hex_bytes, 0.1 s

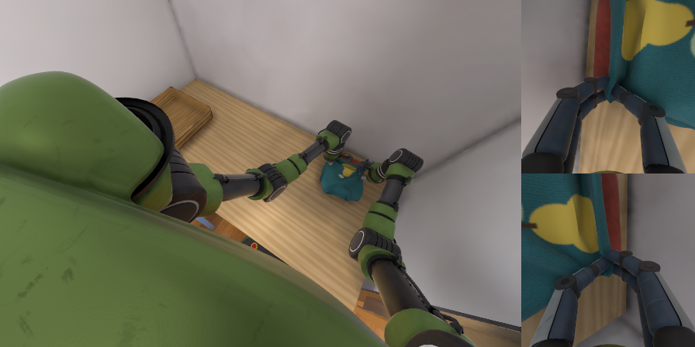R 495 754 412, 5 77 63, 40 -60 70, 0, tips 0 -7 145, 12 6 147, -12 9 147. L 377 754 479, 49 80 35, -41 57 -71, 0, tips 0 11 145, 12 -6 147, -12 -5 147. Base. Camera 838, 0 89 45, 100 0 0

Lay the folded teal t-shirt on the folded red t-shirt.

800801805800800800FFF8008008008008008008008008008008008007F78027FCFFF800800800800800800800800800800800800
